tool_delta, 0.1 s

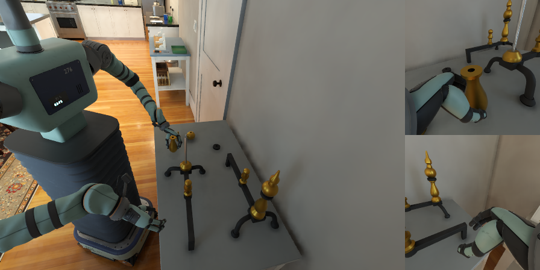R -111 602 290, 46 77 45, 70 0 -72, 44, tips 13 11 105, 18 67 106, 3 68 106. L -120 729 750, 3 77 -64, -100 0 -5, 40, tips 11 -11 104, 18 -65 105, 2 -64 105. Base. Camera 1552, 4 64 77, 100 -6 0

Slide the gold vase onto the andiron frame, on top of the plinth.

R500500500500500500501t500500500i500500500 L540490473498501503485t504469491i499520495m501513496 B500500500
